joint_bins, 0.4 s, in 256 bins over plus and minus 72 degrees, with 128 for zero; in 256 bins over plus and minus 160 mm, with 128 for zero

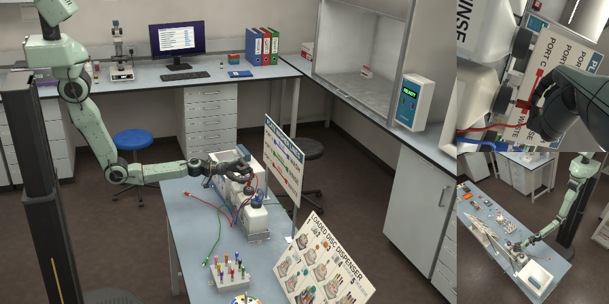R joints 5 10 82 -75 -15 2, 761 -158 227, 55 -81 -20, 83 51 23, 0, tips 20 48 128, 27 66 132, 9 54 77, -13 52 68. Torso joints 825. Base. Camera 175 -1668 1208, 27 85 -46, 95 -30 1

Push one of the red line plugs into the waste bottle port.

128 128 131 139 127 116 0 128 122 131 127 133 132 128 128 127 128 128 127 128 128 128 128
